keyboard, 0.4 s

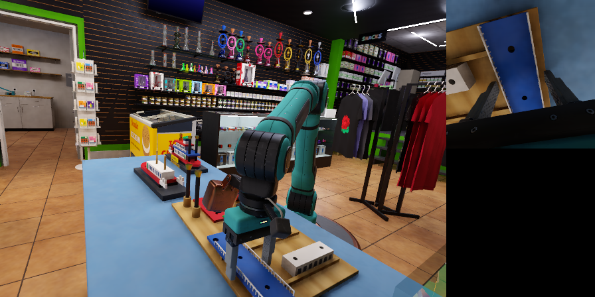R 75 312 386, -1 100 0, -87 0 -50, 76. Camera 344, 2 21 98, 100 -7 0

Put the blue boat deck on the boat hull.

> x28
